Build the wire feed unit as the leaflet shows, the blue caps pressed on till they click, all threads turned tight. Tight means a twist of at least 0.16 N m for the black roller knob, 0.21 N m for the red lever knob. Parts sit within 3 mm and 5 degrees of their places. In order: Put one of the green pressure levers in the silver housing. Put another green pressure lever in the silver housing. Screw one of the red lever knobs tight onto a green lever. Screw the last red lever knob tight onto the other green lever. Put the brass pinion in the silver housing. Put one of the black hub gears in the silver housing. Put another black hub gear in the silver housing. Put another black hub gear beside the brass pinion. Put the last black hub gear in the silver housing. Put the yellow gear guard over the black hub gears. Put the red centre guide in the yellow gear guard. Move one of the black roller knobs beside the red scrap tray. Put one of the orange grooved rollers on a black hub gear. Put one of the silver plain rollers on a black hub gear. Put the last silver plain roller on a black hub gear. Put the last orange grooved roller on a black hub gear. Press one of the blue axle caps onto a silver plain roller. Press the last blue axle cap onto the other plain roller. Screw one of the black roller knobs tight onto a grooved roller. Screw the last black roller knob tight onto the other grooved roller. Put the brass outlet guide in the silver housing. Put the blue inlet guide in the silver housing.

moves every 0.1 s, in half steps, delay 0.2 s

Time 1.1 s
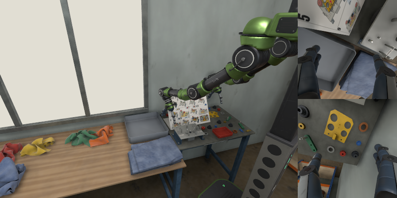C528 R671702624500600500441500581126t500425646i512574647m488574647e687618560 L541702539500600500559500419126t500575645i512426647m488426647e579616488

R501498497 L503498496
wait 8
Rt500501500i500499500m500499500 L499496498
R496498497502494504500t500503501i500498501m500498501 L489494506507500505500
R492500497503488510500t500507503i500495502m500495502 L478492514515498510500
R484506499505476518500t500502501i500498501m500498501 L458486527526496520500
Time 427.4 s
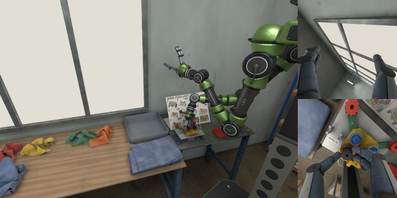C528 R576704510500600501537499593025t500477645i512519646m488519647e664632509 L536566514441438553454579541126t500575645i512426647m488426647e622649439

R504496498497546499500t500508497i500496498m500494498
R504496500500610500500t500513495i500490497m500489496
R504496500500638500500t500515494i500489496m500487495
R504496500498648501500t500515494i500490497m500486495
R504496498499650503500m500487495
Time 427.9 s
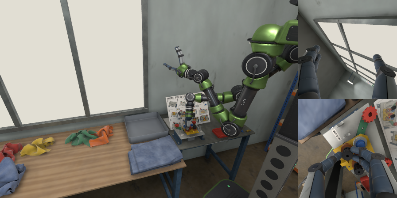C528 R576704510500600501535499594019t500480645i512515645m488516646e667635508 L536566514441438553454579541126t500575645i512426647m488426647e622649439

R504496498499646503500
R503496496500636504500t500512496i500493498m500491497
R503496496500598504500t500504499i500498499m500497499
R503496496500552504500t500499500i500501500m500501500
R504496498501484502500t500498500i500502500m500502500
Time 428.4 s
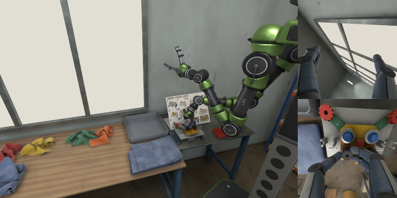C528 R576704510501600500597499523019t500480644i512515646m488516646e679641502 L536566514441438553454579541126t500575645i512426647m488426647e622649439

R504496498501428502500t500498500i500502500m500502500
R502498499501386502500
R500498500501364502500
R500498500498354501500
R500496500498350501500i500500501m500499500
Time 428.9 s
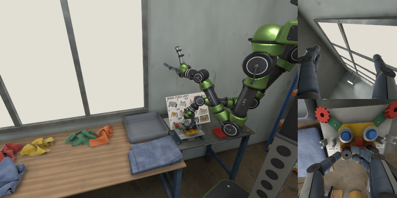C528 R576704510501600501588499547025t500476645i512518646m488519646e676640505 L536566514441438553454579541126t500575645i512426647m488426647e622649439

R500496500498350501500t500504501i500498501m500497500
R499496498498352501500t500500501i500501500m500499500
R502496499497414499500t500507498i500495498m500494498
R504496498497504499500t500513494i500490496m500490496
R504496500497584499500t500516493i500488496m500487495
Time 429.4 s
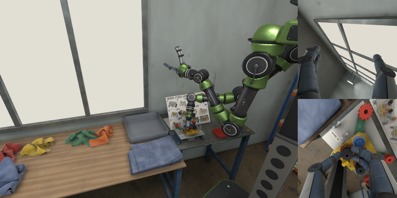C528 R576704510499600501508499600023t500477646i512517646m488517647e659629510 L536566514441438553454579541126t500575645i512426647m488426647e622649439

R504496500500628500500t500511496i500492497m500489496
R504496500498646501500t500509497i500494498m500490497
R506496499498650501500t500511496i500493498m500489496
R505496497499650503500t500513495i500492497m500488495
R503496496499644503500t500515495i500492497
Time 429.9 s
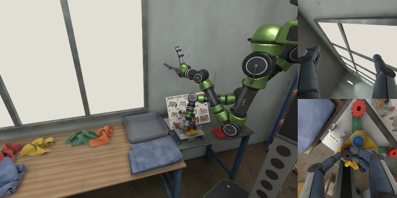C528 R576704510501600501561499579019t500479644i512514645m488516646e672638506 L536566514441438553454579541126t500575645i512426647m488426647e622649439

R503494496500620504500t500508498i500496499m500494498
R503494496500578504500t500501500i500501500m500501500
R503494496500518504500t500498500i500502500m500502500
R501496497501454502500t500498500i500502500m500502500
R502498499501406502500
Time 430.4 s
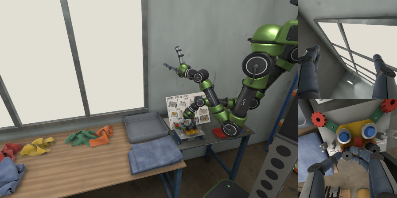C528 R576704510500600500599500510021t500478645i512515646m488517646e680642502 L536566514441438553454579541126t500575645i512426647m488426647e622649439

R502498499501374502500
R500498500499360503500
R500498500499352503500
R498496501498350501500t500499500i500501500
R499496498498348501500t500506498i500496499m500496499
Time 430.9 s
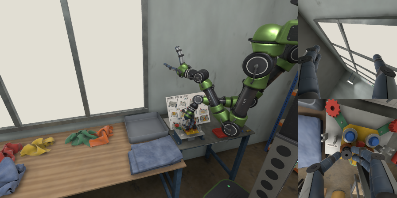C528 R577704510500600501571499570025t500476645i512517646m488518646e672637507 L536566514441438553454579541126t500575645i512426647m488426647e622649439

R501494497497376499500t500513496i500491497m500491497
R504496498497458499500t500516494i500488496m500488496
R504496498497546499500t500513495
R504496500500610500500t500513496i500488496m500488496
R504496500500638500500
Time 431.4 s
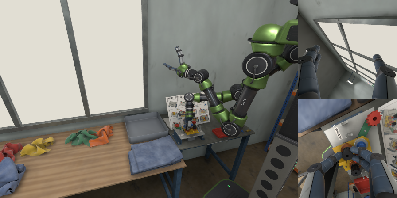C528 R576704510500600500504500600019t500480644i512515645m488516646e661630510 L536566514441438553454579541126t500575645i512426647m488426647e622649439

R504496500498648501500
R504496498499650503500t500514495i500490496
R504496498499646503500
R503496496500636504500t500511496i500493497m500492497
R501496497500598504500t500504499i500497499m500497499
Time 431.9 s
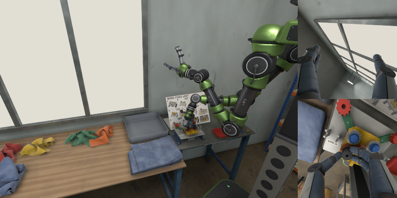C528 R576704510501600500582499557018t500479644i512514645m488515646e676640504 L536566514441438553454579541126t500575645i512426647m488426647e622649439

R501496497500552504500t500499500i500501500m500501500
R501496497501484502500t500498500i500502500m500502500
R504496498501428502500t500498500
R502498499502386499500
R500498500501364502500
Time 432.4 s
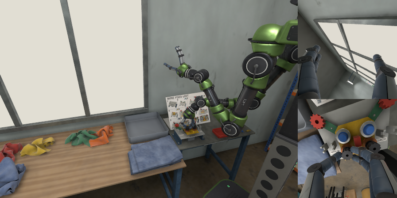C528 R576704510500600500599500517023t500477645i512517646m488517646e679641503 L537566514441438553454579541126t500575645i512426647m488426647e622649439

R500498500498354501500
R500496500498350501500t500500501i500501501m500500501
R500496500498350501500t500503501i500499501m500498501
R501496497498352501500i500502501
R501496497497382499500t500505500
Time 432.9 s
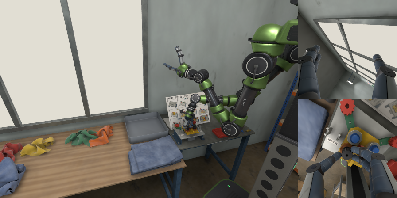C528 R576704510500600501546499589025t500476645i512518646m488518646e666634508 L536566514441438553454579541126t500575645i512426647m488426647e622649439

R504494498497426499500t500504499i500497499m500497499
Rt500509496i500491497m500491496
R504496500t500515493i500486495m500486494
Rt500514494i500488496
Rt500509497i500493498m500490497
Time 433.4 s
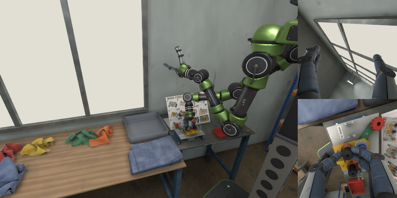C528 R576704510499600500486500599020t500480645i512516646m488517647e656625510 L536566514441438553454579541126t500575645i512426647m488426647e622649439

R504496500500514500500
R503496501500554500500
R503496501500598500500m500490496
R504496500500630500500
R504496500498646501500t500510496m500489496
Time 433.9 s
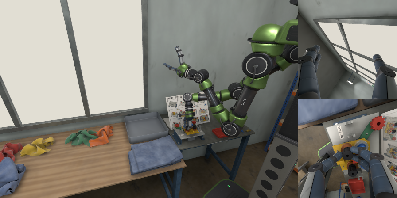C528 R576704510500600500499500600019t500480645i512516646m488516647e660629510 L536566514441438553454579541126t500575645i512426647m488426647e622649439

R504496498499650503500t500512496i500492497m500489496
R504496498499650503500t500514494i500491496m500488495
R504496498499646503500t500515494i500490496m500487495
R503496496500634504500t500512496i500493497m500490496
R503496496500598504500t500504499i500498499m500497499
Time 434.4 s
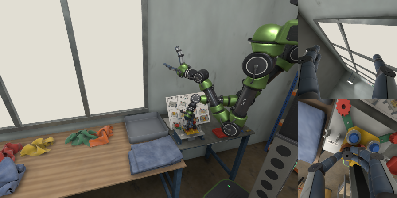C528 R576704510501600501583499556019t500480645i512515646m488515646e676640504 L536566514441438553454579541126t500575645i512426647m488426647e622649439

R503496496500550504500t500499500i500501500m500501500
R501496497501484502500t500498500i500502500m500502500
R502496499501428502500t500497500i500503500m500503500
R502498499502386499500m500502500
R502498499501364502500i500501500
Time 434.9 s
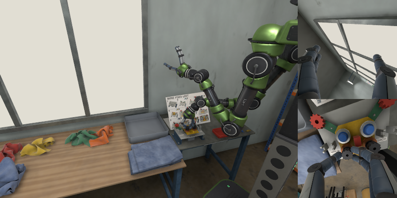C528 R576704510500600500599500516023t500477645i512517646m488517647e679641503 L537566514441438553454579541126t500575645i512426647m488426647e622649439

R500498500498354501500i500503500m500503500
R500496500498350501500t500500501i500500501m500498500
R500496500498348501500t500504501i500497501m500496500
R502496499498352501500
R504496498497414499500t500505500
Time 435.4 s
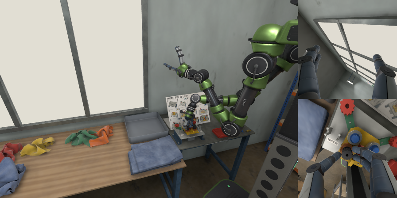C528 R576704510500600501546499589027t500476645i512520647m488519647e666634508 L536566514441438553454579541126t500575645i512426647m488426647e622649439

R504496498497504499500t500505498i500497499m500497499
R504498500497584499500t500510496i500493497m500491497
R504498500497628499500t500513494i500489495m500487495
R504496500498644501500t500513495
R504496500498650501500t500514494
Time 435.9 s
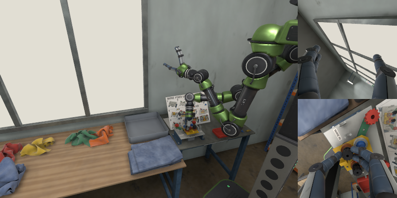C528 R576704510500600501526499597019t500480645i512515646m488517647e666633509 L536566514441438553454579541126t500575645i512426647m488426647e622649439

R504496498499648503500t500515494i500490497m500487495
R504496498499644503500
R503494496500618504500t500508498i500495499m500494498
R503494496500578504500t500500501i500500499m500500501
R503496496502518504500t500498500i500502499m500502500
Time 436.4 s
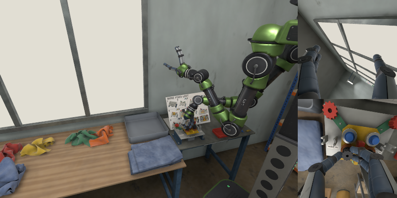C528 R576704511501600500595499531018t500480645i512514646m488516646e678641503 L536566514441438553454579541126t500575645i512426647m488426647e622649439

R503498496501454502500t500497500i500503500m500503500
R502498499502404499500t500498499i500502500m500502499
R502498499500374500500
R500498500500358500500
R500498500499352503500
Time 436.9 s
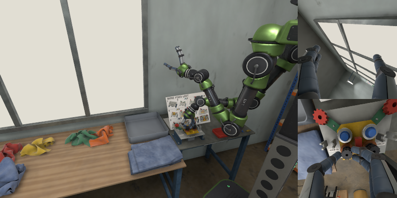C528 R576704510501600500592499538025t500476645i512518646m488519647e677640504 L537566514441438553454579541126t500575645i512426647m488426647e622649439

R500496500498350501500t500503501i500498501m500497501
R500496500498348501500
R502496499497376499500t500504500m500497500
R504496498497458499500t500501499
R504496498497546499500t500507497i500494497m500493497
